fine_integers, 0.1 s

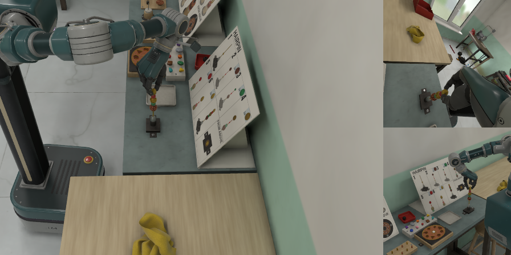R 475 -163 176, 0 -1 -100, -58 -81 0, 4, tips 14 34 124, 16 60 124, 6 45 62, -10 43 56, -22 42 51. Base. Camera 560 -1099 1069, 4 66 -75, 100 4 8
47524,-16250,17649,29855,-9580,74,416,1415,3364,12384,1607,6018,12441,643,4542,6221,-999,4268,5569,-2201,4218,5073,0,0,0

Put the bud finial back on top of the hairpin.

47354,-16384,17403,26280,-17092,32,0,1650,5106,11784,1845,4507,11868,642,4549,6222,-1011,4292,5561,-2133,4132,5134,-20,-7,-3
